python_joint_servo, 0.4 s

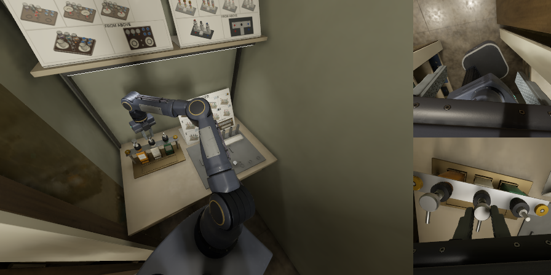R joints 17 61 51 57 -62 88 30, 620 -199 209, 0 0 -100, -6 -100 0, 26. L joints 6 -33 -12 112 -26 94 35, 169 386 390, 0 0 -100, 82 -57 0, 110. Torso joints 587. Base. Head -45 48. Camera 27 -56 779, 47 -47 -75, -71 -70 0
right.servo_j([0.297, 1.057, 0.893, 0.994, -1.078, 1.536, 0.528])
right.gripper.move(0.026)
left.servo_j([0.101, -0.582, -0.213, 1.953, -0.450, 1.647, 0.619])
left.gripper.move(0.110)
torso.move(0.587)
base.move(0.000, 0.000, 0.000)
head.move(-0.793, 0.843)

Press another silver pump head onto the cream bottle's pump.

right.servo_j([0.294, 1.053, 0.892, 0.993, -1.074, 1.542, 0.530])
right.gripper.move(0.040)
left.servo_j([0.101, -0.585, -0.213, 1.954, -0.450, 1.648, 0.618])
